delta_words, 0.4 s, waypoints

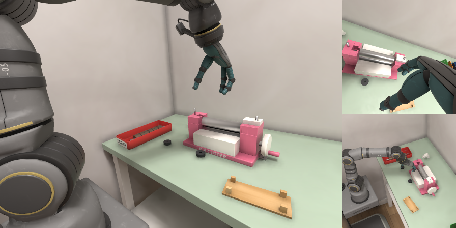R 101 60 434, -29 95 11, 92 25 31, 72, tips 13 -3 105, 17 81 106, 3 82 105. Base. Camera 313, -2 28 96, 100 8 0

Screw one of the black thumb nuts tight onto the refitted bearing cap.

R left 14 down 25 away 55 tipnear 14 cw 23 tipleft 4 open 1t500500500i500500500m500500500 B500500500
